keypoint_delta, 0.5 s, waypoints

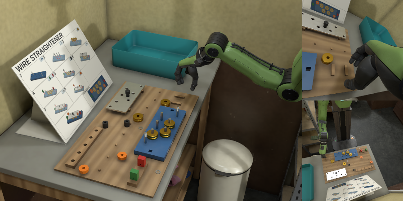R 147 718 1196, 0 100 0, -66 0 75, 45, tips 14 17 124, 24 77 126, 7 76 125, -10 41 66. Base. Camera 808, 1 55 83, 100 -2 0

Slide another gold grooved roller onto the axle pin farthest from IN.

R424555478505500515492498487t500501500i500500500r500500499
